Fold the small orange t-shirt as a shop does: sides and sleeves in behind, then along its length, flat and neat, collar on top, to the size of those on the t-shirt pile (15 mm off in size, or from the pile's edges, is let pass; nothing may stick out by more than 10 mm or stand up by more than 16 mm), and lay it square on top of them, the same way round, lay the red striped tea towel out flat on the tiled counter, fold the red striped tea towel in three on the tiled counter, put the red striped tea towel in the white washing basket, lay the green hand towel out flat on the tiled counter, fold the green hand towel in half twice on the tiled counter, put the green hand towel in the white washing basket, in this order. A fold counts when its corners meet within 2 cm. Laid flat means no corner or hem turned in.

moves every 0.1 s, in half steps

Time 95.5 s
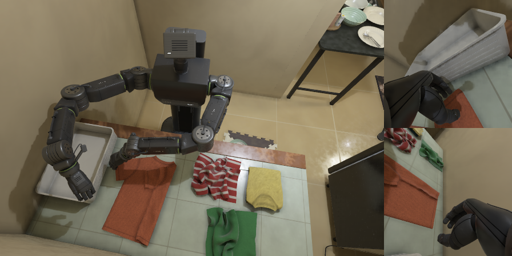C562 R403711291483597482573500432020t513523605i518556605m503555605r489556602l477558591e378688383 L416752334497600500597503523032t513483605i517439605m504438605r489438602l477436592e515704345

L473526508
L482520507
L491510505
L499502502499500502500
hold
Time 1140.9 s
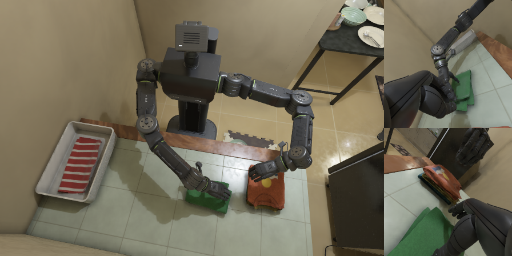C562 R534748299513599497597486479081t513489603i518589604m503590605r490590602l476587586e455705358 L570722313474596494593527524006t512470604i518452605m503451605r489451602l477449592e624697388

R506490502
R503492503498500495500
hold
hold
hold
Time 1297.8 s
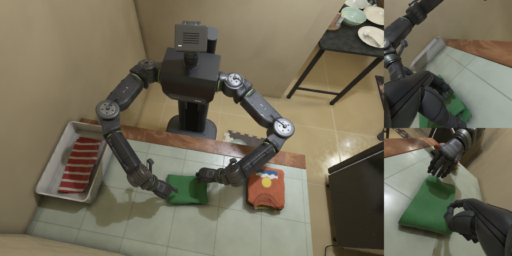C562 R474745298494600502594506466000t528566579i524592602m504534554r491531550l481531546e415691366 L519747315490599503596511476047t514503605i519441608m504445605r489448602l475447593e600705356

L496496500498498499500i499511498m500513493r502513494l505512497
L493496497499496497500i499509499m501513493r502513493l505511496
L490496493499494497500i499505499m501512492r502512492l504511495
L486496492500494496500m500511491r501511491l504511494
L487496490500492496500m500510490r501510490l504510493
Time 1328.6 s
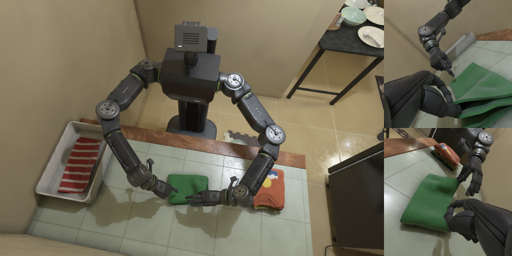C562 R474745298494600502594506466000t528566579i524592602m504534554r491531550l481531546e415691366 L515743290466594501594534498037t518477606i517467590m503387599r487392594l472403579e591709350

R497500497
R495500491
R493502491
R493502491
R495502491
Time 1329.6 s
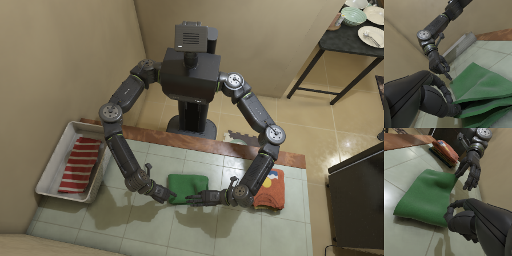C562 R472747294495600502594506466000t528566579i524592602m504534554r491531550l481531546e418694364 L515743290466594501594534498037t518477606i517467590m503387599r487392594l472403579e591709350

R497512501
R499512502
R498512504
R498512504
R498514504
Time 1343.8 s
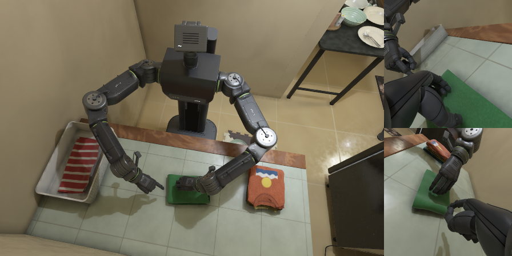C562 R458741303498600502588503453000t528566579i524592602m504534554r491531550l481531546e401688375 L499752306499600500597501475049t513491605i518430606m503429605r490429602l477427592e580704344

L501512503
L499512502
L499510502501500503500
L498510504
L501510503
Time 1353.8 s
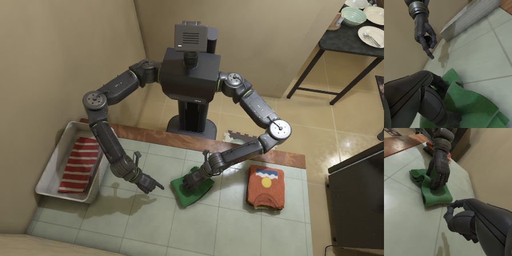C562 R459741303498600502588503453000t528566579i524592602m504534554r491531550l481531546e401688375 L503755311488599495588513545043t513488604i517433605m504431605r490437602l477436591e596702353

L503496503489500521500r500501500l500501500
L504494502489500521500r500501500
L501494503489500519500
L501494503490500518500
L501496503493500517500
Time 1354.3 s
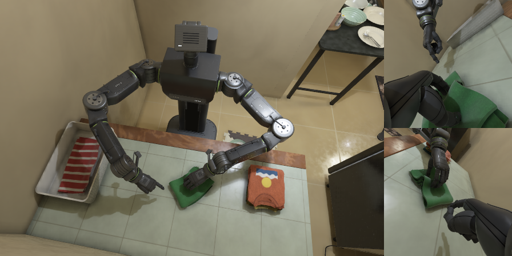C562 R459741303498600502588503453000t528566579i524592602m504534554r491531550l481531546e401688375 L503754311475596487586528543043t513488604i517434605m504432605r490438602l477436591e601705356

L503496503494500515500
hold
Lm500501500
L499498502i500501500
Lr500501500
Ll500501500
Lt500501500i500497500m500497500r500497500l500497500
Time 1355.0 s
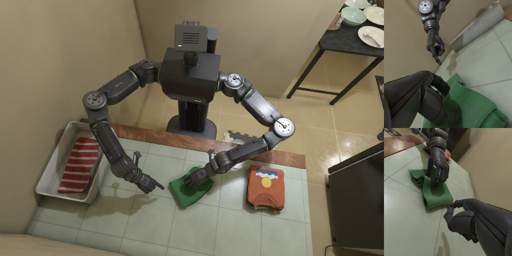C562 R459741303498600502588503453000t528566579i524592602m504534554r491531550l481531546e401688375 L503753311470594486584533543042t513488604i517434605m504432605r490439602l477437591e603707358

Li500489500m500485500r500486501l503497501
Li500486499m500485500r500485501l502487498
Li501485498m500485499r500485500l500487497
Li501488498m500485498r500485498l498487496
Li501492499m500487498r499485497l497488495
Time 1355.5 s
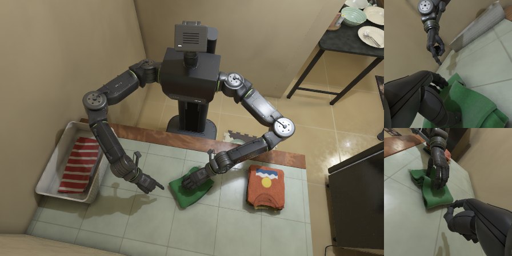C562 R459741303498600502588503453000t528566579i524592602m504534554r491531550l481531546e401688375 L503753311470594486584533543064t513488604i518414603m504409604r490415602l477420588e603707358

Li500494499m500491498r499487497l498491496
Li500495499m500494499r499491498l499494497
Li500495499m500495500r500494499l500497499
Li500496499m500496500r500495499l500498499
Li500496498l499498499
Li500495498l499497498
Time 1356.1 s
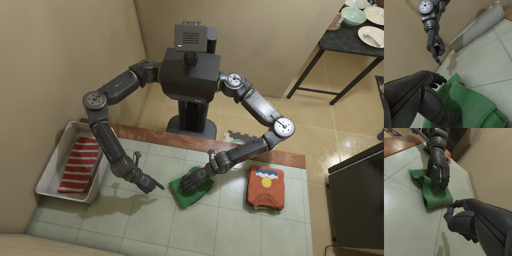C562 R459741303498600502588503453000t528566579i524592602m504534554r491531550l481531546e401688375 L503753311470594486584533543073t513488604i518405601m503399603r489401599l475410584e603707358

Li500497499l499498499
Li500498499
Ll500499500
Ll500499499
hold
L497500501
hold
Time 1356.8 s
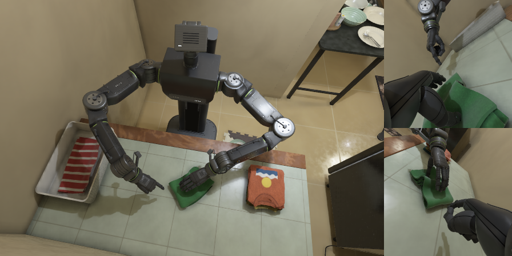C562 R459741303498600502588503453000t528566579i524592602m504534554r491531550l481531546e401688375 L503753311470594486584533543075t513488604i518402600m503399603r489401599l475410584e603707358

hold
hold
L499502502497500501500
hold
L501504503
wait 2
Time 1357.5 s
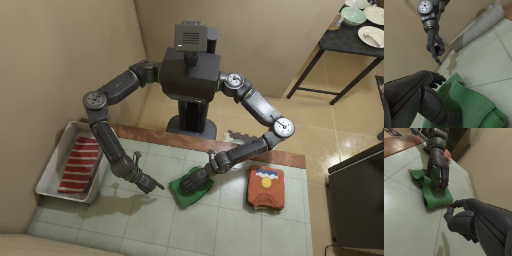C562 R459741303498600502588503453000t528566579i524592602m504534554r491531550l481531546e401688375 L503753311470594485584534542075t513488604i518402600m503399603r489401599l475410584e603707358

hold
L499502502499500502500
hold
hold
B499500500
B498500500
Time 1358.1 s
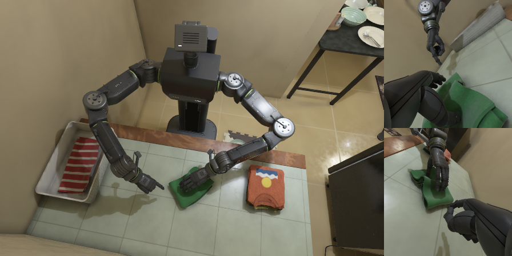C562 R459741303498600502588503453000t528566579i524592602m504534554r491531550l481531546e401688375 L503754311469594485584535542075t513488604i518402600m503399603r489401599l475409584e603707359

B497500500
B497500500
B497500500
B497500500
B496500500
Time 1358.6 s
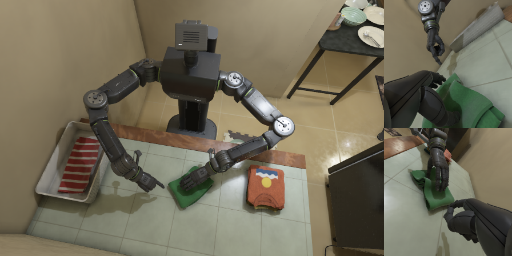C562 R459741304498600502588503453000t528566579i524592602m504534554r491531550l481531546e402688377 L504754312469594484584535542073t512486604i518402600m503399603r489401599l474409584e603707360

B496500500
B495500500
B495500500
B495500500
B495500500
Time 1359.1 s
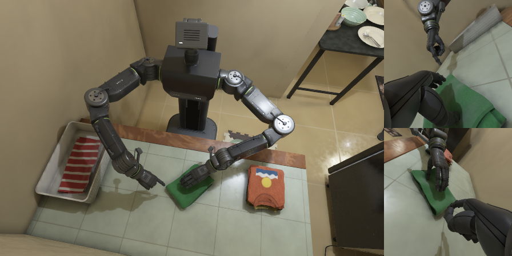C562 R459741307498600502588503453000t528566579i524592602m504534554r491531550l481531546e402688379 L504754315469594484584535542073t512486604i518402600m503399603r489401599l474408583e604707363

B495500500
L498500504 B495500500
B495500500
B494500500
B494500500
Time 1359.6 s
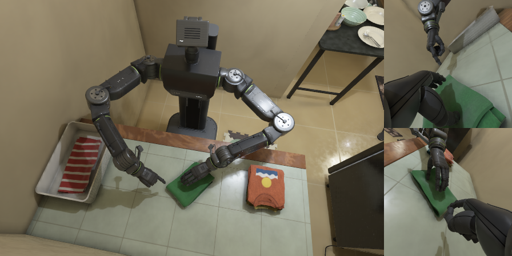C562 R460741309498600502588503453000t528566579i524592602m504534554r491531550l481531546e403688382 L505754317469594484584535542073t512486604i518402600m503399603r489401599l474408583e604707366

B495500500
B495500500
B495500500
B496500500
B496500500
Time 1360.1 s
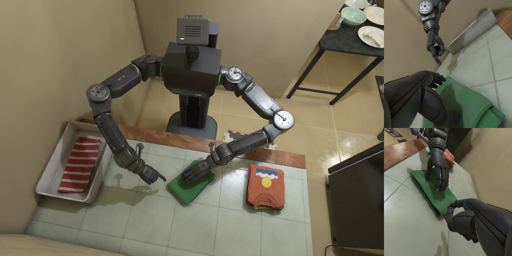C562 R460741312498600502588503453000t528566579i524592602m504534554r491531550l481531546e403688385 L505754320469594484584535542073t512486604i518402600m503399603r489401599l474408583e605707368

B496500500
B496500500
B497500500
B497500500
B497500500
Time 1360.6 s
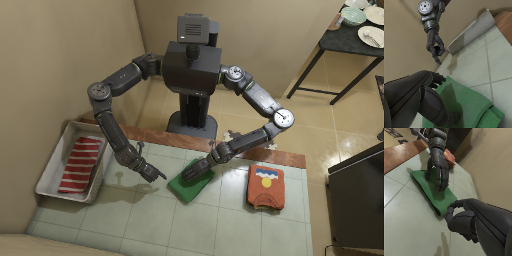C562 R461741314498600502588503453000t528566579i524592602m504534554r491531550l481531546e403688387 L505754322469594484584535542073t512486604i518402600m503399603r489401599l474408583e605707370

hold
B499500500
hold
hold
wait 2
L500498504500496500500
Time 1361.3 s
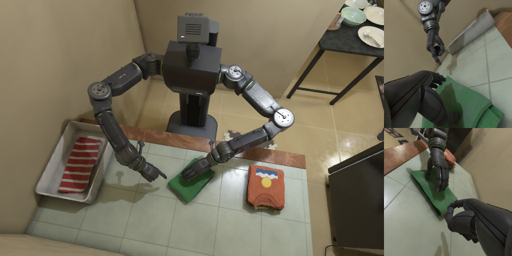C562 R461741315498600502588503453000t528566579i524592602m504534554r491531550l481531546e403688387 L506754323469594484584535542073t512486604i518402600m503399603r489401599l474408583e605707371

L501500507500492500500
L501500509500490500500
L502500512500488500500
L501500513500486500500
L501500513500484500500
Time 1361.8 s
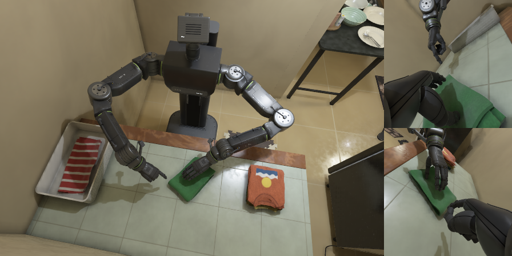C562 R461741315498600502588503453000t528566579i524592602m504534554r491531550l481531546e403688387 L506754324470594483581534547073t512486604i518402600m503399603r489401599l474408583e606709372

L501500513500484500500
L503500514500482500500
L502500516500482500500
L502500516500482500500
L502500516500482500500
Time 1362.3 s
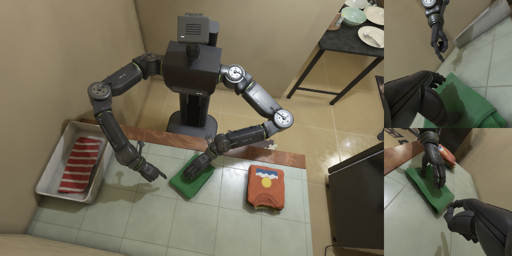C562 R461741315498600502588503453000t528566579i524592602m504534554r491531550l481531546e403688387 L506754326473594480575534557073t512486604i518402600m503399603r489401599l474408583e607713373

L504500517500482500500
L504500517500482500500
L504500517500482500500
L502500516500484500500
L502500516500484500500
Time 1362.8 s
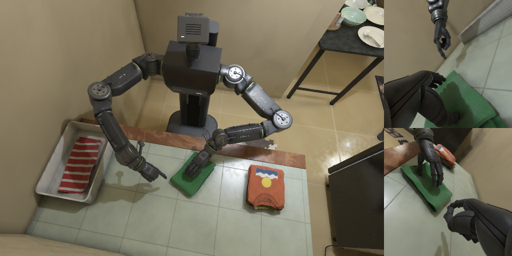C562 R461741315498600502588503453000t528566579i524592602m504534554r491531550l481531546e404688387 L507754329476594476566534567073t512486604i518402600m503399603r489401599l474408583e607716374

L503498514500486500500
L503500514499488502500
hold
hold
L499498502498498499500
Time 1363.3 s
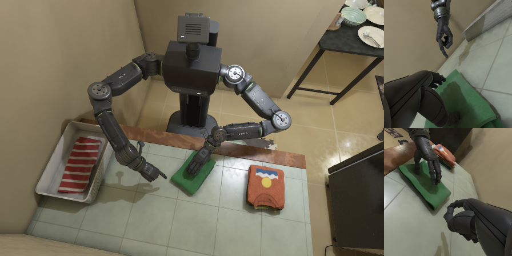C562 R461741315498600502588503453000t528566579i524592602m504534554r491531550l481531546e404688387 L508754331477594474561534571073t512486604i518402600m503399603r489401599l474408583e606718374

L499498502
hold
L499500502500500500500
hold
hold
B499500500
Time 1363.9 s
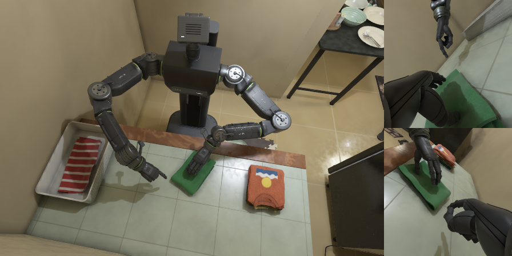C562 R461741315498600502588503453000t528566579i524592602m504534554r491531550l481531546e404688387 L508754331478594474561534572073t512486604i518402600m503399603r489401599l474408583e606718374

hold
B498500500
hold
B498500500
B497500500
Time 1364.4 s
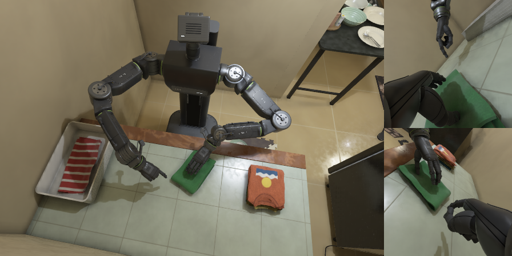C562 R461741316498600502588503453000t528566579i524592602m504534554r491531550l481531546e404688388 L508754332478594474561534572073t512486604i518402600m503399603r489401599l474408583e606718375

B497500500
B497500500
B496500500
B496500500
B496500500
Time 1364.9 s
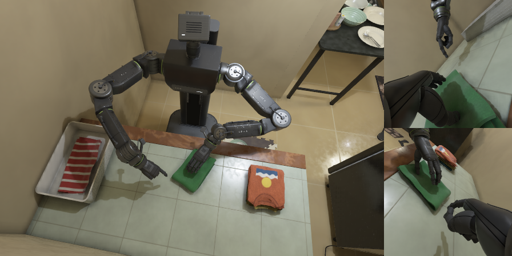C562 R461741318498600502588503453000t528566579i524592602m504534554r491531550l481531546e404688390 L508754334478594474561534572073t512486604i518402600m503399603r489401599l474408583e607718377

B496500500
B495500500
B495500500
B495500500
B495500500
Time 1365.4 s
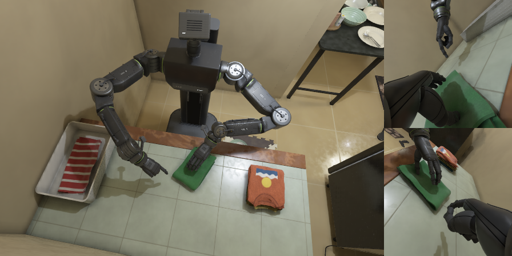C562 R462741320498600502588503453000t528566579i524592602m504534554r491531550l481531546e404688392 L509754337478594474561534572073t512486604i518402600m503399603r489401599l474408583e607718379

B495500500
B495500500
B495500500
B495500500
B494500500
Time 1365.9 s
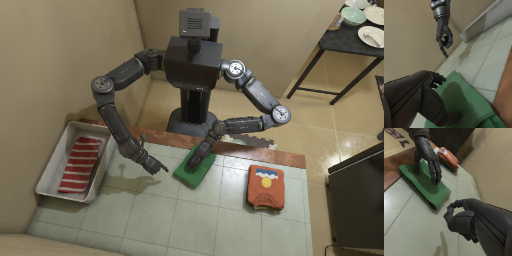C562 R462741323498600502588503453000t528566579i524592602m504534554r491531550l481531546e405688395 L509754340478594474561534572073t512486604i518402600m503399603r489401599l474408583e608718382

B494500500
B495500500
B495500500
L499500502 B495500500
B495500500
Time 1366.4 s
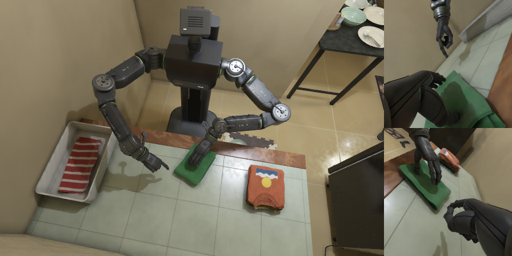C562 R463741326498600502588503453000t528566579i524592602m504534554r491531550l481531546e406688398 L510754342478594474561534572073t512486604i518402600m503399603r489401599l474408583e608718385

B495500500
B495500500
B495500500
B495500500
B496500500
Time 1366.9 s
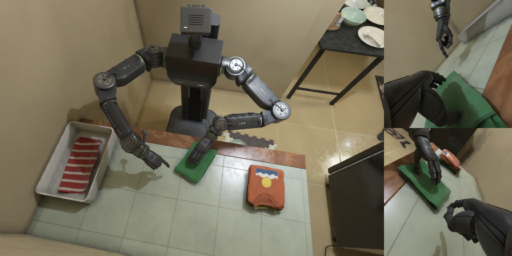C562 R463741329498600502588503453000t528566579i524592602m504534554r491531550l481531546e406688401 L510753345478594474561534572073t512486604i518402600m503399603r489401599l474408583e609718387

B496500500
B496500500
B496500500
B497500500
B497500500
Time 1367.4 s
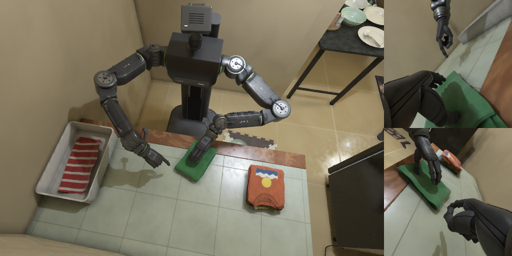C562 R464741331498600502588503453000t528566579i524592602m504534554r491531550l481531546e406688403 L511753347478594474561534572073t512486604i518402600m503399603r489401599l474408583e609718389

hold
B498500500
hold
B498500500
hold
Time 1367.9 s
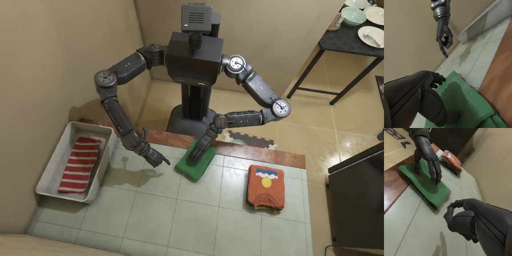C562 R464741332498600502588503453000t528566579i524592602m504534554r491531550l481531546e407688404 L511753348478594474561534572072t512485604i518402600m503399603r489401599l474408583e609718390

hold
hold
B499500500
hold
B499500500
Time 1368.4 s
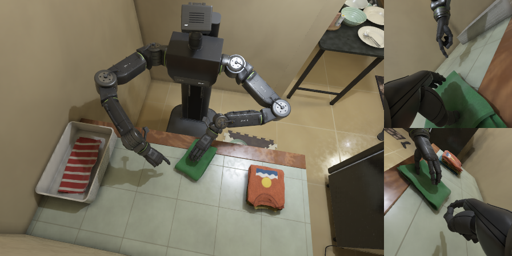C562 R464741332498600502588503453000t528566579i524592602m504534554r491531550l481531546e407688404 L511753348478594474561534572072t512485604i518402600m503399603r489401599l474408583e609718391

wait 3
L499498502
hold
B499500500
hold
B498500500
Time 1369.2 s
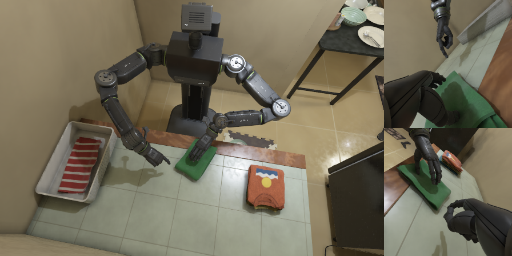C562 R464741332498600502588503453000t528566579i524592602m504534554r491531550l481531546e407688405 L511753349478594474561534572072t512485604i518402600m503399603r489401599l474408583e609718391

B497500500
hold
L501500503 B497500500
B497500500
B496500500
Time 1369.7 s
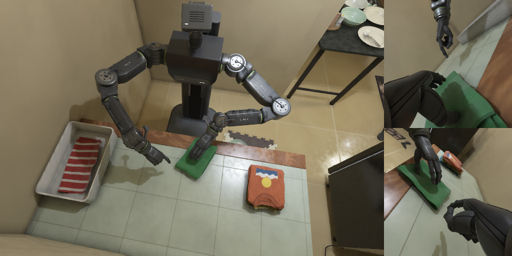C562 R464741334498600502588503453000t528566579i524592602m504534554r491531550l481531546e407688406 L511753350478594474561534572072t512485604i518402600m503399603r489401599l474408583e610718393

B496500500
B496500500
B496500500
B495500500
B495500500
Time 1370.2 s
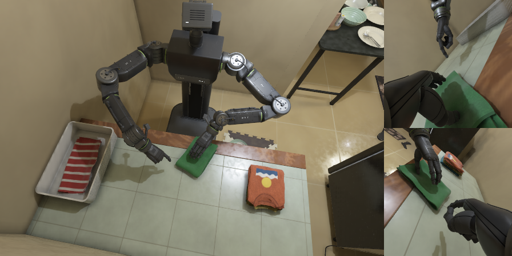C562 R465741336498600502588503453000t528566579i524592602m504534554r491531550l481531546e407688408 L512753352478594474561534572072t512485604i518402600m503399603r489401599l474408583e610718395

B495500500
B495500500
B495500500
B495500500
B494500500
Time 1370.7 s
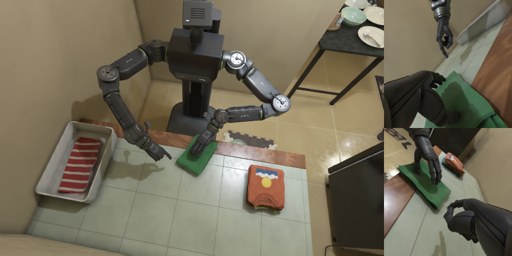C562 R465741338498600502588503453000t528566579i524592602m504534554r491531550l481531546e408688411 L512753355478594474561534572072t512485604i518402600m503399603r489401599l474408583e611718398

B494500500
B495500500
B495500500
B495500500
B495500500
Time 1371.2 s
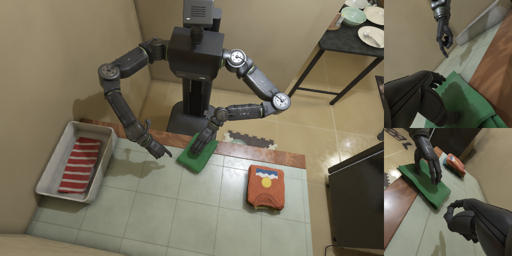C562 R466741342498600502588503453000t528566579i524592602m504534554r491531550l481531546e408688414 L513753358478594474561534572072t512485604i518402600m503399603r489401599l474408583e611718401

B495500500
B495500500
B495500500
B495500500
B496500500
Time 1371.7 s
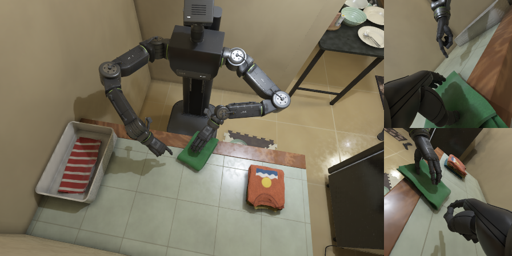C562 R466741344498600502588503453000t528566579i524592602m504534554r491531550l481531546e409688417 L513753361478594474561534572072t512485604i518402600m503399603r489401599l474408583e612718403

B496500500
B496500500
B497500500
B497500500
B497500500
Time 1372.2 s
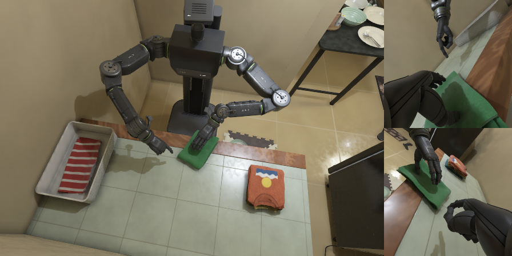C562 R467741346498600502588503453000t528566579i524592602m504534554r491531550l481531546e409688418 L513753363478594474561534572072t512485604i518402600m503399603r489401599l474408583e612718405

B498500500
B498500500
hold
hold
B499500500
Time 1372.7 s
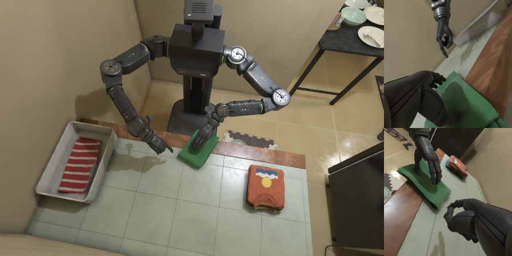C562 R467741347498600502588503453000t528566579i524592602m504534554r491531550l481531546e409688419 L514753364478594474561534572072t512485604i518402600m503399603r489401599l474408583e612718406

hold
B495500500
B489500500
B487500500
hold
